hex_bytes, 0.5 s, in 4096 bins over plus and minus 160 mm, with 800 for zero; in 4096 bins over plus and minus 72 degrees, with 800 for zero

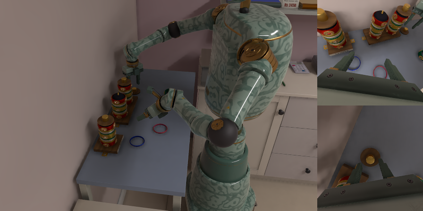R -146 841 1388, 0 100 0, 80 0 60, 48. L -56 763 1002, -56 69 46, 64 1 77, 88. Base. Camera 896, 0 58 81, 100 0 0

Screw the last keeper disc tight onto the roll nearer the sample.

8108028A6800800800908800800800800800800320800800800
